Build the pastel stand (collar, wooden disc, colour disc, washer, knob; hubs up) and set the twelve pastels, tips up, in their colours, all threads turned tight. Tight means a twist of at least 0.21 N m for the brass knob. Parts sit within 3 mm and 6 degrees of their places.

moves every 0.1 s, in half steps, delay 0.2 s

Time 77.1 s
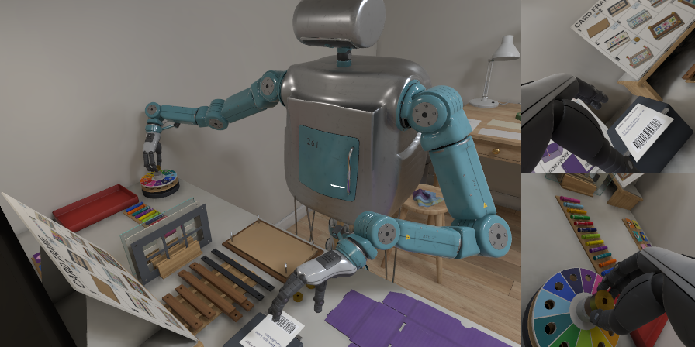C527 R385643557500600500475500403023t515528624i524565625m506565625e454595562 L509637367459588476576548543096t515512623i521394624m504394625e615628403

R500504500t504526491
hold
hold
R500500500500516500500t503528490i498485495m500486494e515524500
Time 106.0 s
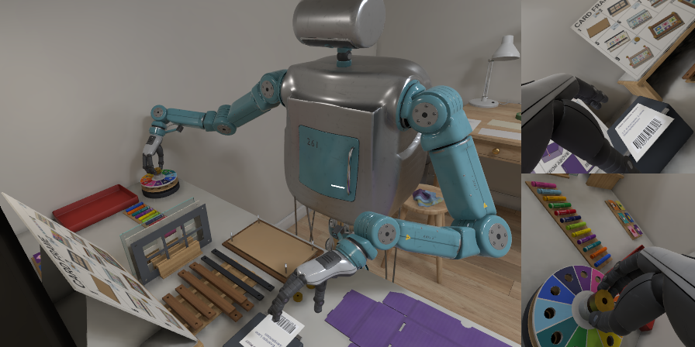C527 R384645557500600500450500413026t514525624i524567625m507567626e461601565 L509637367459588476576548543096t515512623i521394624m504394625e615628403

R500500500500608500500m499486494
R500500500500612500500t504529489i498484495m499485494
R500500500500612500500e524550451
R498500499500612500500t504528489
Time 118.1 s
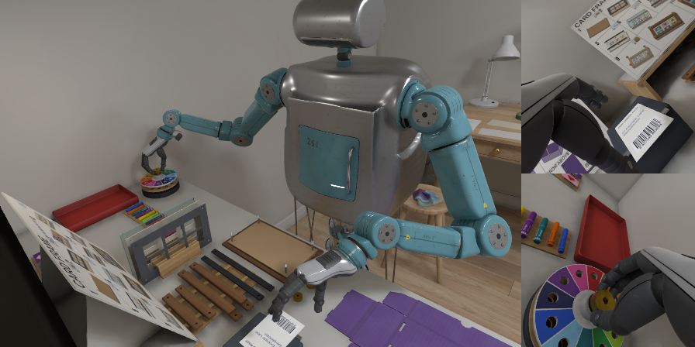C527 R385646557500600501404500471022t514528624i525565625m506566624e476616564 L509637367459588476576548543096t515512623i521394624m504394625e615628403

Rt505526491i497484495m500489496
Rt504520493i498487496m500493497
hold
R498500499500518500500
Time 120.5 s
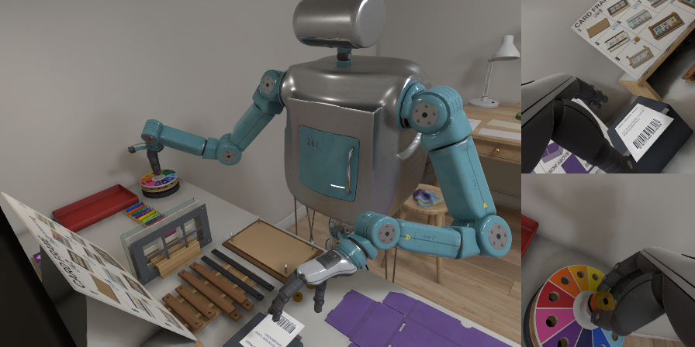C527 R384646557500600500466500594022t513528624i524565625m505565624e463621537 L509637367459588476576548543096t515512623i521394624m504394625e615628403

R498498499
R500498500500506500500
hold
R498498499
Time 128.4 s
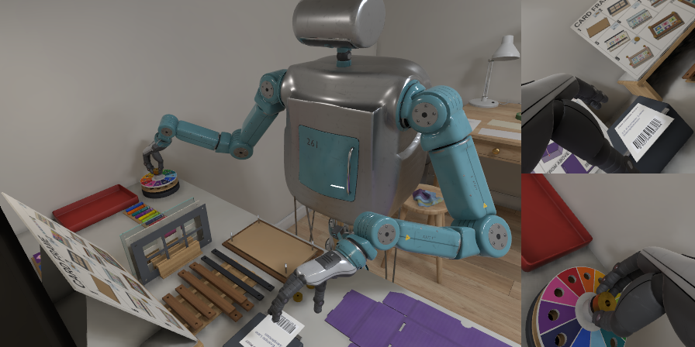C527 R384646556500600500413500550021t512528623i524561624m506567625e474622552 L509637367459588476576548543096t515512623i521394624m504394625e615628403

hold
Lm500501500
Li498500500m500515500
Rt512527490 Li496500500m500547485
Li495500500m501555465
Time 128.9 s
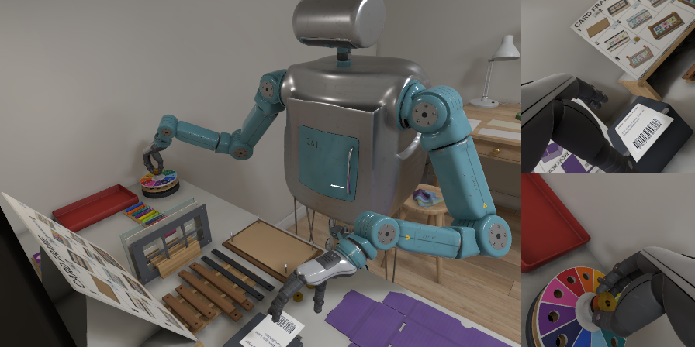C527 R384646556499600500414499552021t512528623i524561624m506567625e474623551 L509637367459588476576548543096t515512623i521394624m504394625e615628403

Lm502542453
Li498500500m502518464
hold
hold
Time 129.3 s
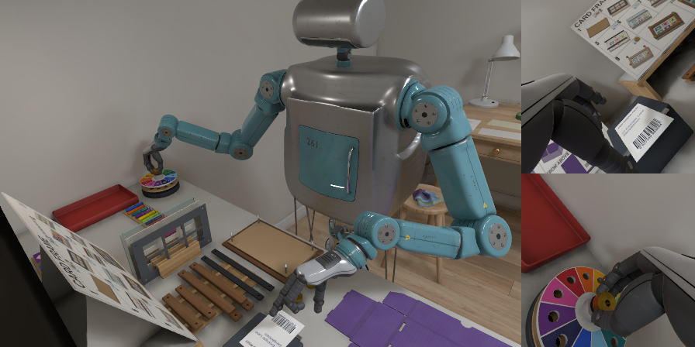C527 R384646556499600500414499552021t513528623i524561624m506567625e474623551 L509637367459588476576548543074t515512623i516395624m505452592e615628403

hold
Rt506514496i499495498m499491497 Lt500495501i500505501
Rt499500500i500499500m500499500 Lt500489501i500511501
Rt500499500i500501500m500501500 Lt500494502i500506502
Rt500499500i500502500m500501500 Lt500490502i500509502m500500498
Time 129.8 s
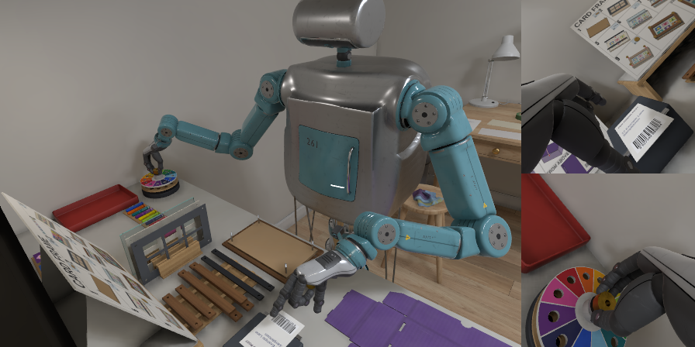C527 R384646556499600500414499552021t514528623i524562625m506567625e474623551 L509637367459588476576548543067t515509624i516398625m506457575e615628403

Rt501499500i499502500m500502500 Lt500497500i500503500m500499500
R501500503501500498500t500498500i499502500m500502500 Lt500495500i500505500m500500499
Rt501492500i500510500m500508500 Lt500492500i500508500m500500497
Rt501491500i499513500 Lt500487500i500513501
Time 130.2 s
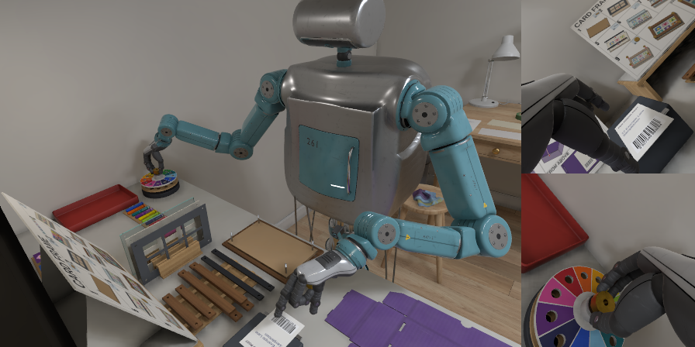C527 R384646557499600500415499553027t514525624i524565625m506569626e474623551 L509637367459588476576548543053t515500626i516408626m506456574e615628403

Rt501494501m500505500 Lt500505499i500496499m500500501
Ri499504500 Lt500506499i500494499
Ri500499500 Lt500509498i500490498m500500503
Lt500503499
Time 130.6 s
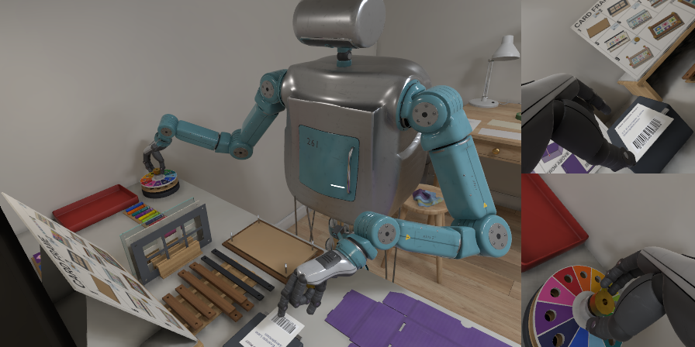C527 R384646557500600500415500552045t515517624i524578625m507577626e474622552 L509637367459588476576548543046t515495626i516412626m506457572e615628403

R499484497 L496494511494502505500
R499458496500498500500 L493482529486504510500
R495426490502492501500 L490468553475506520500
R491400482501486503500 L484456572466508527500
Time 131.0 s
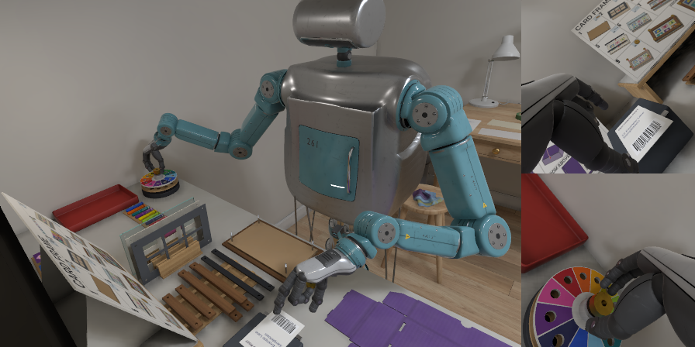C527 R384643556500600500415500552044t515517625i524576625m507577626e473622552 L508636369456586474576551541055t515501624i516406625m506457574e616628404

R493390462501478504500 L480452584461510532500
R500392437501470504500 L480450586460512534500
R513414412503462505500 L482454578463510531500
R525444391502456507500 L484462564469508526500
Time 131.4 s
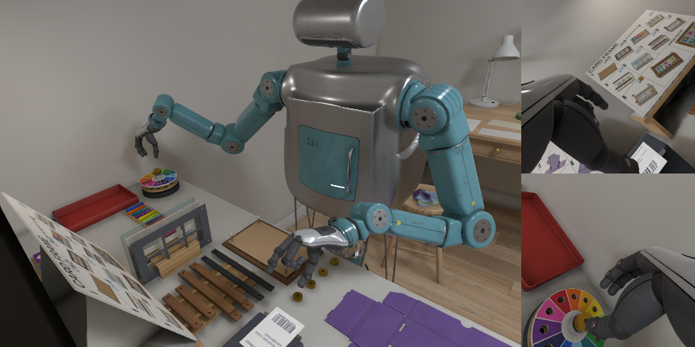C527 R383623551497600501409497541044t515517625i524576625m507577626e467617553 L504626383439567459565573522055t515501624i516406625m506457574e617633419

R536472377500452508500 L488476545480506519500
R541492373500452508500 L496490520491504510500
R548500372500454508500
R552502374498456508500 L501500498
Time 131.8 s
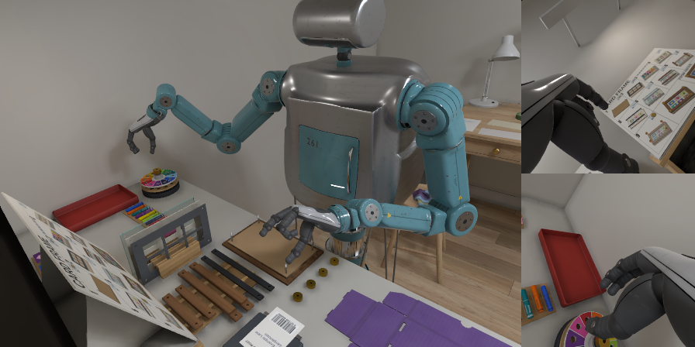C527 R388612528492600501401492511044t515517625i524576625m507577626e463615550 L501618395427548451553585504055t515501624i516406625m506457574e617635436

R555502375496456505500
R559502378496458505500
R562502379496460507500
R566502380496462507500
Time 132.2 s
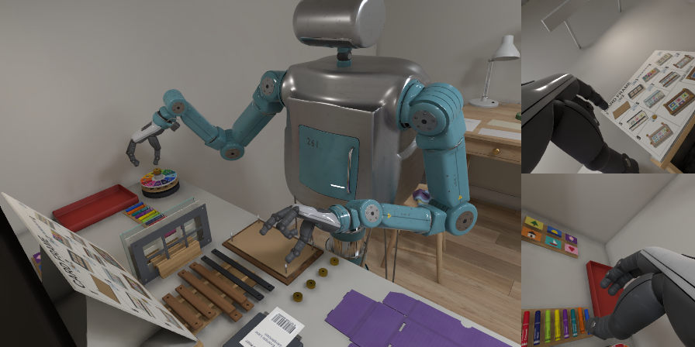C527 R399612501487599497403486479044t515517625i524576625m507577626e465619544 L501618395427547451552585503055t515501624i516406625m506457574e617635436

R569504383496462505500
R570508388496462505500
R575516391496464505500
R580524397496466505500
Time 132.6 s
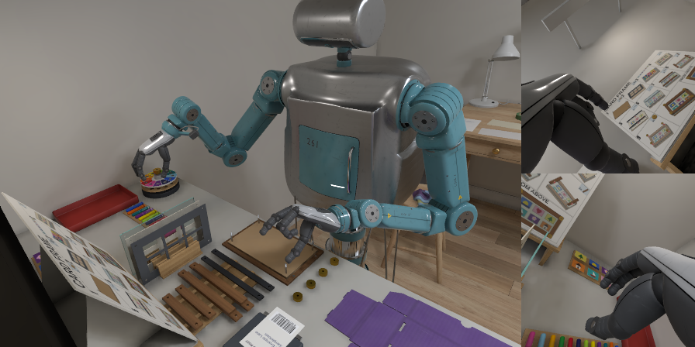C527 R412613476483598491413481454044t515517625i524576625m507577626e466622536 L501618395427547451552585504055t515501624i516406625m506457574e617635436

R584532404495470503500
R583538413495474503500
R577540427497478503500
R565538445497482501500
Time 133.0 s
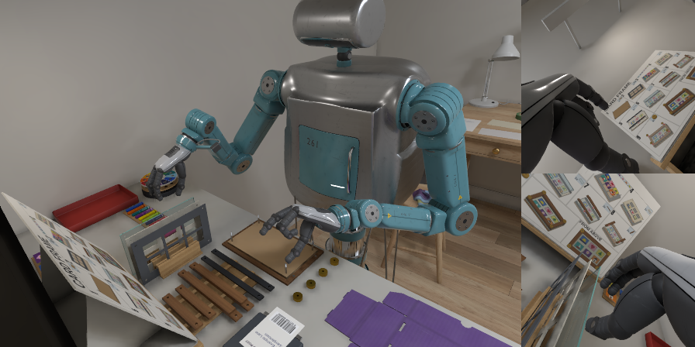C527 R429618455483597485427477436044t515517625i524576625m507577626e469626529 L501618395427547451552585504055t515501624i516406625m506457574e617635436

R544528465498488499500
R519514485
R506504495
hold
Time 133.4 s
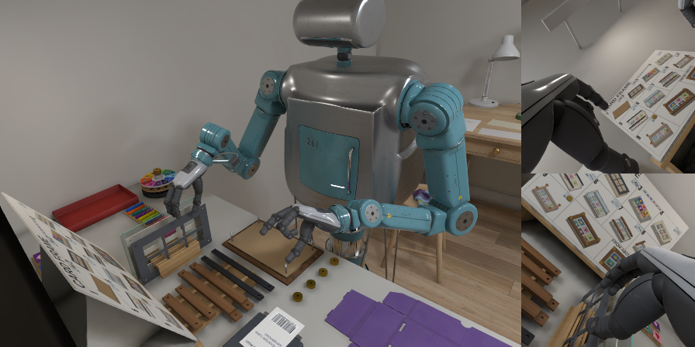C527 R440625444483597482435475428044t515517625i524576625m507577626e476630525 L501618395427547451552585504055t515501624i516406625m506457574e617635436

hold
R499498502
R499488502499500502500e499488504 L500488500e498492506
R499472502e501472503 L500472500e495476511
R500458500e506460500 L499458502e494464513
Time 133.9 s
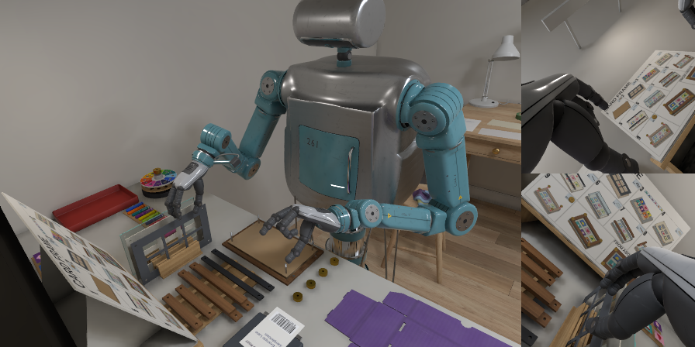C527 R441625444484597482435475428044t515517625i524576625m507577626e477630525 L501618395426547451552585504055t515501624i516406625m506457574e617635436

R500458500e509458499 L499460502e496458511
R500470500e509466499 L500470500e496466511
R498488499e507484498 Le497482510
hold
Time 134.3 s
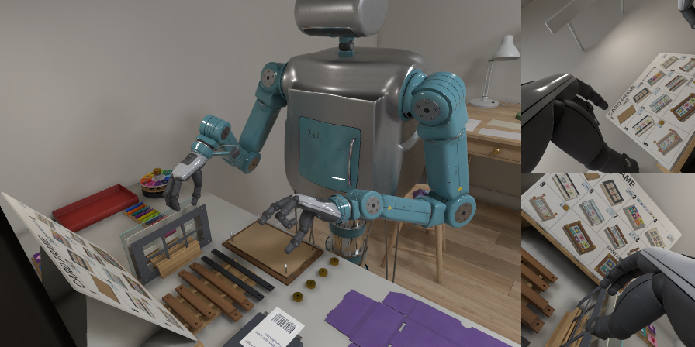C527 R441617444483597481435474428044t515517625i524576625m507577626e477623525 L501611395426547451552585503055t515501624i516406625m506457574e616629438

hold
hold
hold
hold
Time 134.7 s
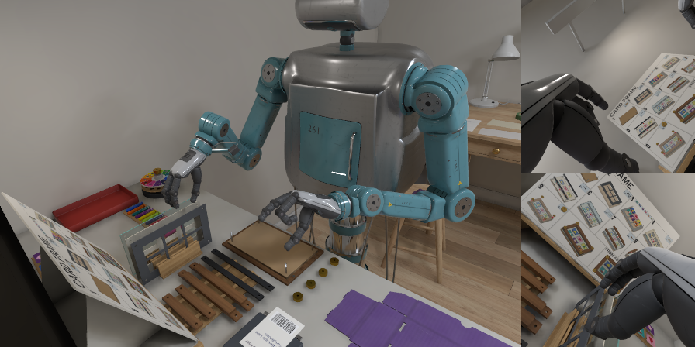C527 R440616444483597482435475428044t515517625i524576625m507577626e478621525 L501609395427547451552585504055t515501624i516406625m506457574e616627439

B500498498
B500491490
B500482477
B500471464
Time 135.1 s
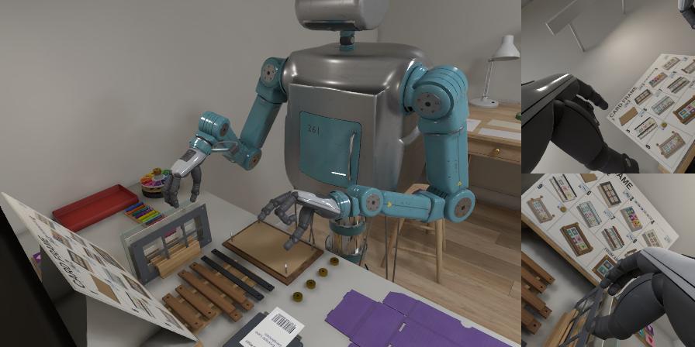C527 R440616445482597482435475428044t515517625i524576625m507577626e478621525 L501609396426547452552585503055t515501624i516406625m506457574e615627439

B500462453
B500454444
B499448436
B498443429
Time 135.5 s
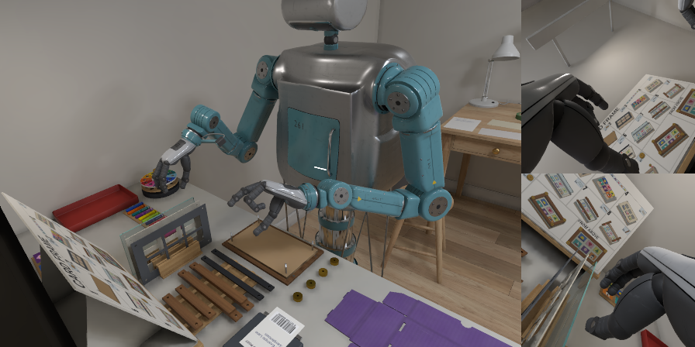C527 R426616469480597484427475437044t515517625i524576625m507577626e474621542 L481609413421547461552585497055t515501624i516406625m506457574e602627443

B498440425
B498438424
B498439425
B498442427
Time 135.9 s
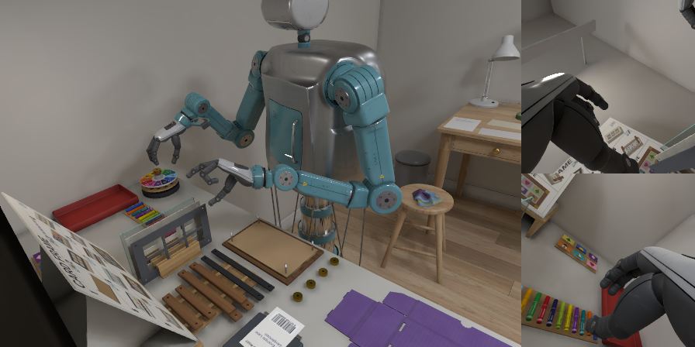C527 R409616519478597488415475454044t515517625i524576625m507577626e471621577 L450609452414547479551585486055t515501624i516406625m506457574e576627454

B499446432
B499452440
B500459449
B500467459
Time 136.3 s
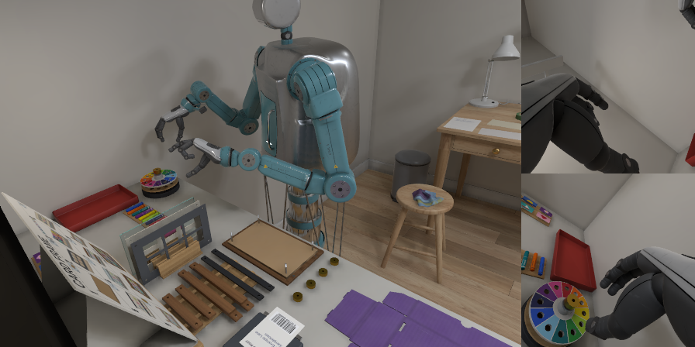C527 R402616570476597493407475473044t515517625i524576625m507577626e476621615 L428609496412547497546585475055t515501624i516406625m506457574e551627472

L501500496 B500476470
B500487483
hold
hold
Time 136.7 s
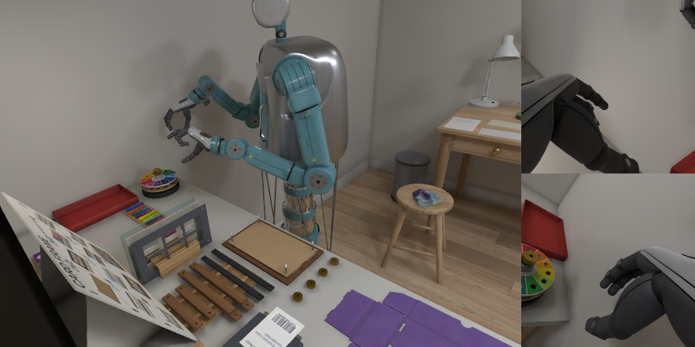C527 R403616598475597496405475484044t515517625i524576625m507577626e483621636 L421609521412547507543585470055t515501624i516406625m506457574e538627484

hold
hold
hold
hold
